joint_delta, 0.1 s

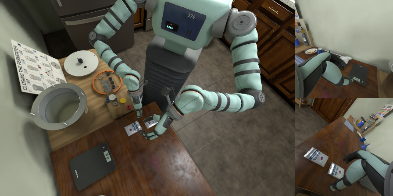R joints 48 37 -68 103 51 -64 57, 433 -35 140, 0 -1 -100, 76 65 -1, 74, tips 13 -4 104, 18 82 105, 3 83 105. L joints 55 44 -44 105 59 -69 115, 562 59 363, 17 -68 -71, -97 -26 1, 31, tips 13 -18 105, 18 -62 106, 4 -62 105. Torso joints 355. Base. Camera 686 90 868, -42 -13 -90, -44 90 7

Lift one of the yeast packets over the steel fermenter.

R506427466415485561424499t500500500i500500500m500500500 L499500500501497499502501t500501500i500500500m500500500 B500500500
